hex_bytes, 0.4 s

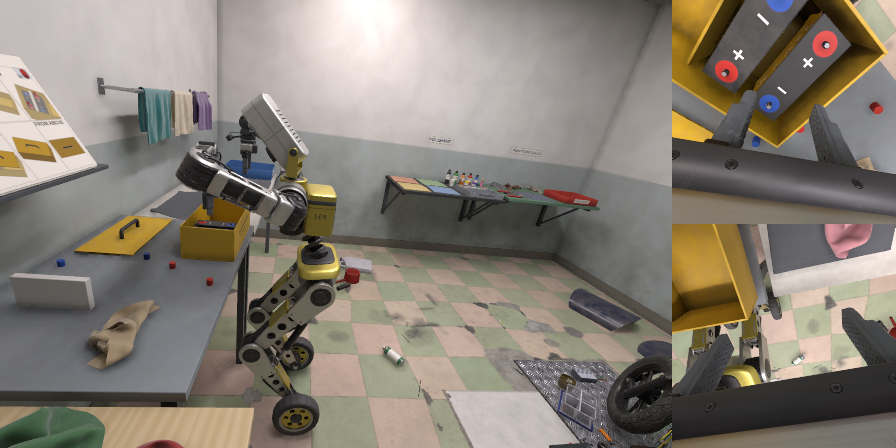R -380 319 1438, 0 100 0, -13 0 99, 110. L -416 400 1061, 0 100 0, 56 0 -83, 55. Base. Camera 1400, 5 35 94, 99 -13 0

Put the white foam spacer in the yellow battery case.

8008008008008008000006A09358077EA8014CB803800800800
